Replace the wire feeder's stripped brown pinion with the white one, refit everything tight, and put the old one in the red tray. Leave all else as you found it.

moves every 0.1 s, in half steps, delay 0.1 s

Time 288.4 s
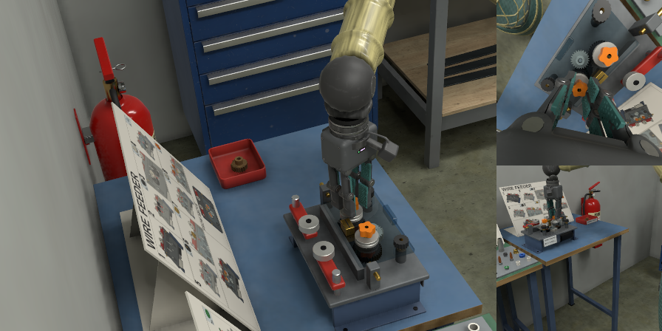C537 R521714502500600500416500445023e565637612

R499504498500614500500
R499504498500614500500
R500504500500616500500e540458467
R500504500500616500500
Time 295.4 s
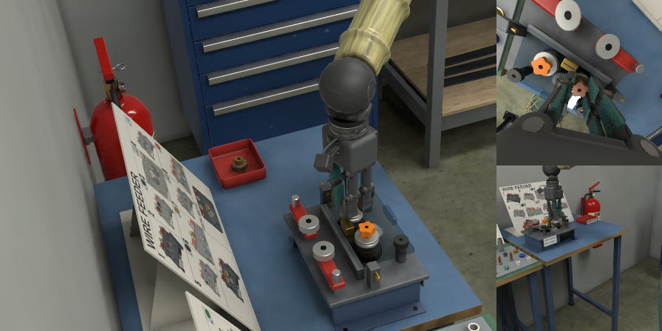C537 R521714502500600500455500589023e581620599

R500500500500620500500e557464441
R500500500500620500500
R500500500502620499500e560472431
R500500500502620499500
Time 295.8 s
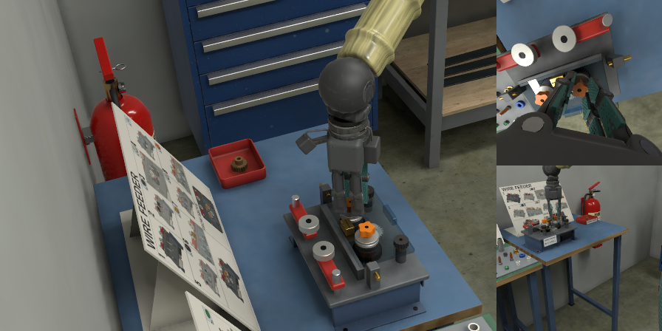C537 R521714502501600499542500591023e594612586

R500500500502618499500e562482422
R500500500502612499500
R500500500502574499500
R500500500504530499500
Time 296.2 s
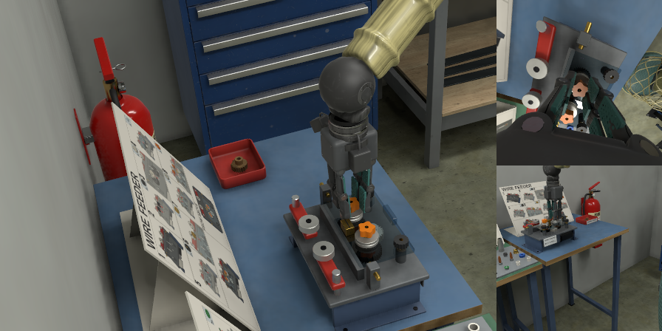C537 R521715502500600499597500525023e607608571

hold
hold
R500500500500450500512e472504538
R500500500500400500500
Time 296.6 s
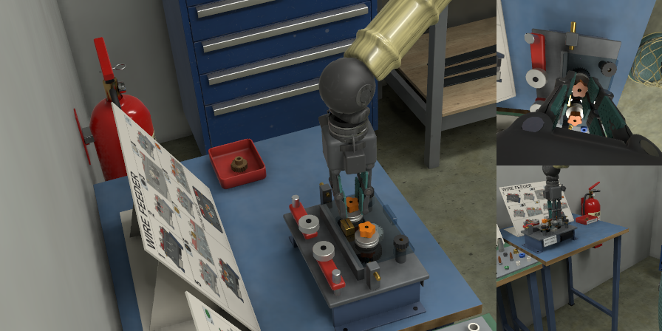C537 R521715502500600500599500512023e609608567

R501500502500380500500e439514580
R500498500500380500500
R501498498500380500500e437526574
R500500500500380500500
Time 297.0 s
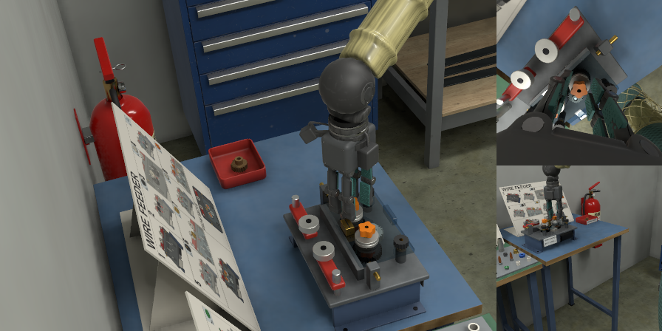C537 R521715502500600500559500580036e597610582

R501500502500380500500e440536564
R502498499500380500500
R500500500500382500500e442544556
R499500498500382500500
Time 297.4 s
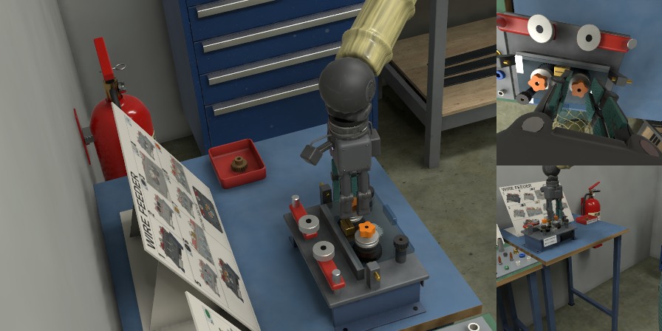C537 R521714502500600500473500596036e584618596

R500502500500380500500e447548546
R502500499500380500500
R500500500500384500500
R499500498500386500500e459546529
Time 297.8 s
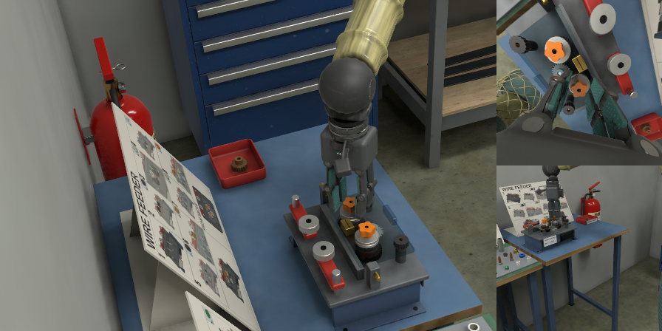C537 R521714502500600500408500540036e573627606

R502500499500386500500
R500500500500386500500e461548524
R502500499500388500500
R501502498500390500500
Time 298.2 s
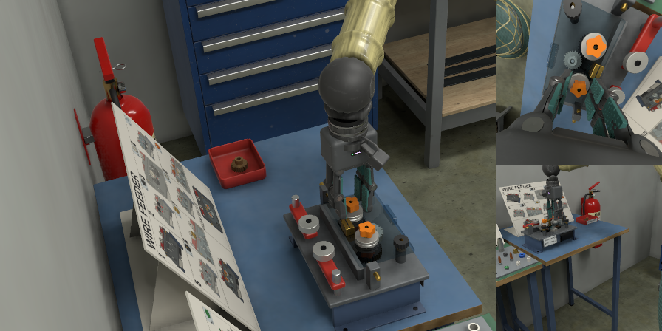C537 R521714502500600500410500457036e565637612

R502500499500390500500e473540515
R502500499500392500500
R500500500500392500500e474540512
R500500500500392500500
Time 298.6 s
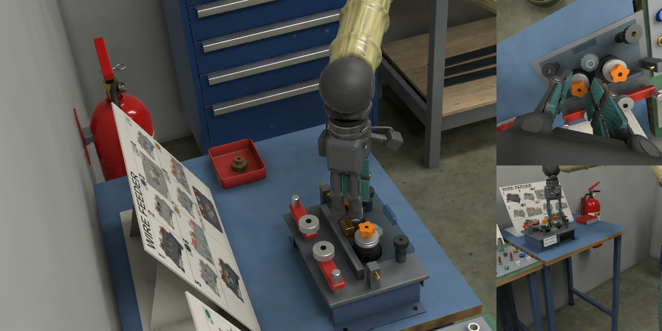C537 R521714502500600500471500404036e559645615

R499500498500418500464
R502500499500498500500e498502499
R502500499500574500500e511480495
R502500499500606500500
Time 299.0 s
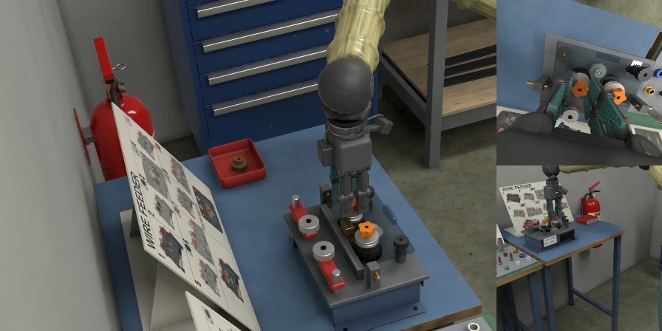C537 R521714502500600500517500402024e556650617

R502500499500610500500e524464489
R502500499500610500500
R501500498500610500500
R501498498500610500500e528462481
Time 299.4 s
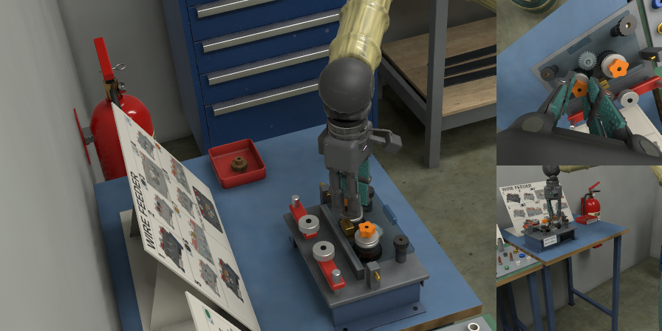C537 R521714502500600500441500419024e561642614

R499498498502612499500
R499498498500614500500
R499498498500614500500e534456475
R499498498500614500500
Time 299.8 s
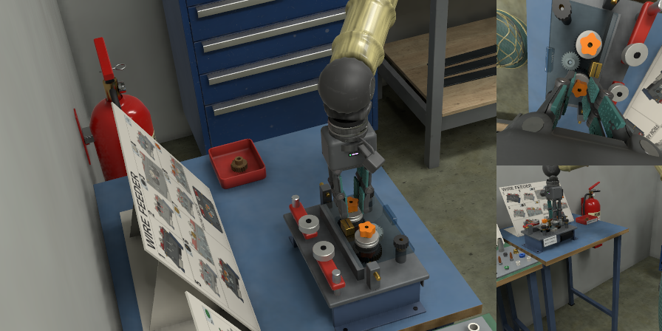C537 R521714502500600500401500490024e568633610

R499498498500614500500e540456467
R499498498502614499500
R499498498502616499500e547456456
R499498498500618500500
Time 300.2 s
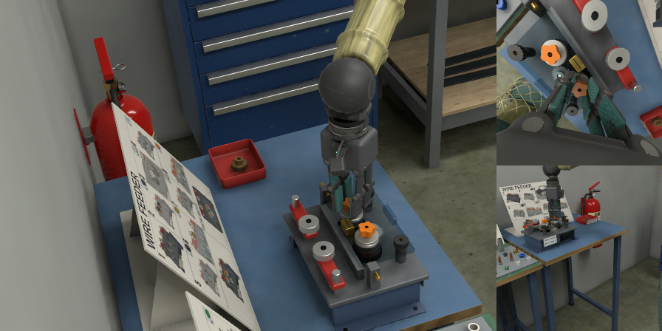C537 R521715502501600500427500568024e576624603

R499500498501620502500
R498500499502620501500e557460441
R498500499502620501500
R498500499502620499500
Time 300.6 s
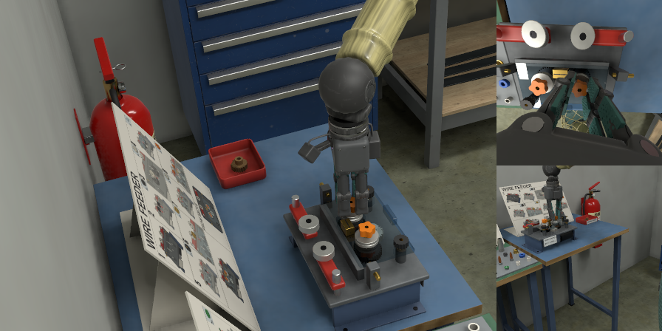C537 R521715502501600500508500600024e588615593

R500500500502620501500e562472429
R500500500502618501500
R500500500502618499500
R500500500502602499500
